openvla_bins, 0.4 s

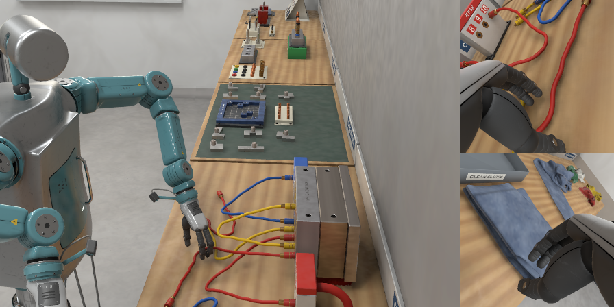R -291 349 1068, 0 92 40, 26 38 -89, 27, tips 15 26 124, 21 68 125, 4 68 125. L -99 273 1787, 0 92 40, -62 -31 72, 66, tips 16 -6 125, 23 -89 126, 3 -87 126. Base. Camera 981, 0 -92 -40

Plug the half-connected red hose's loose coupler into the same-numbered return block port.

128 128 128 128 128 128 73 128 128 128 128 128 128 128 128 128 129 127 126 122 130 124 202 128 125 128 128 129 128 128 125 127 128 128 128
